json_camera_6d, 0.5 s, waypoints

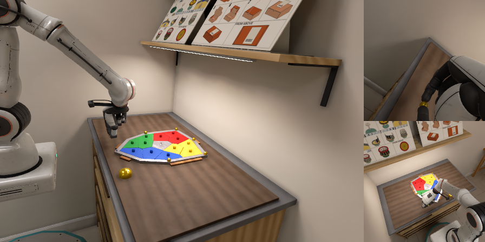R -330 68 1014, -10 92 38, -47 -38 80, 2, tips 24 48 154, 26 80 157, 9 63 95, -14 59 84, -30 58 76. Base. Camera 482, 9 -94 -33
{"arm": {"position": [-0.330, 0.068, 1.014], "rotation": [-0.878, 0.101, -0.467, -0.467, -0.384, 0.796], "gripper": 0.002, "thumb": [0.024, 0.048, 0.154], "index": [0.026, 0.080, 0.157], "middle": [0.009, 0.063, 0.095], "ring": [-0.014, 0.059, 0.084], "little": [-0.030, 0.058, 0.076]}, "base": [0.000, 0.000, 0.000]}

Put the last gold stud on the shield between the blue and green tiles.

{"arm": {"position": [-0.273, 0.115, 0.939], "rotation": [-0.941, 0.037, -0.335, -0.323, -0.383, 0.866], "gripper": 0.001, "thumb": [0.024, 0.050, 0.153], "index": [0.026, 0.078, 0.155], "middle": [0.009, 0.063, 0.094], "ring": [-0.015, 0.059, 0.084], "little": [-0.029, 0.057, 0.077]}, "base": [0.000, 0.000, 0.000]}
